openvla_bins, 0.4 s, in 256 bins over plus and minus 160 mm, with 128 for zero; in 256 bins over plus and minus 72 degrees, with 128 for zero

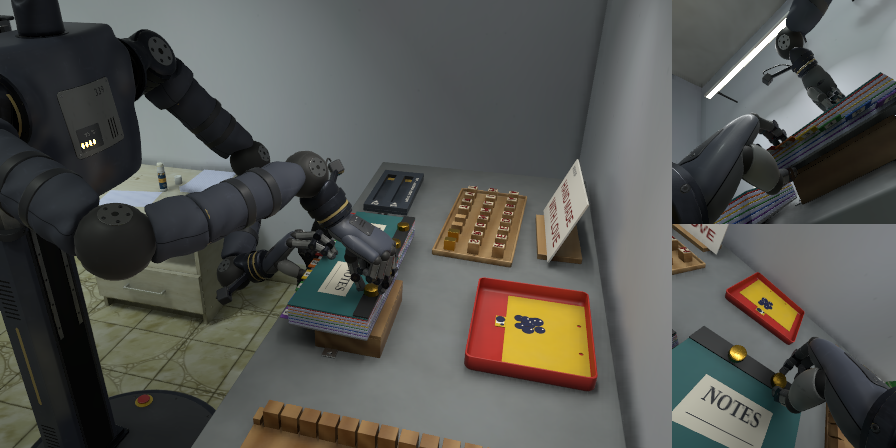R 59 103 1001, 1 89 46, 96 12 -27, 9, tips 15 29 124, 15 64 125, 6 44 65, -10 41 57, -21 40 52. L -16 78 1146, 94 29 -19, -17 85 49, 34, tips 14 -23 124, 23 -72 125, 5 -72 124, -11 -43 56, -22 -42 51. Base. Camera 1433, -2 -89 -45

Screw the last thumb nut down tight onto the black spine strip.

128 127 128 128 167 147 0 127 119 131 126 137 131 128 128 128 128 129 128 128 129 127 128 128 128 128 128 128 52 128 128 128 128 128 128 128 128 128 128 128 128 128 128 128 128 128 128
